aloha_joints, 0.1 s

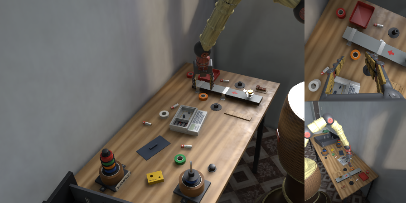R joints 26 36 16 101 -45 23 -78, 537 -335 105, 2 -32 -95, -100 -6 0, 71. Torso joints 292. Base. Camera 489 1043 1082, 19 -77 -61, -98 -15 -11
[0.459, 0.635, 0.288, 1.766, -0.791, 0.399, -1.363, 0.54, 0.292, 0.000, 0.000, 0.000]

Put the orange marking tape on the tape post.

[0.470, 0.684, 0.336, 1.712, -0.884, 0.363, -1.264, 0.54, 0.292, 0.000, 0.000, 0.000]
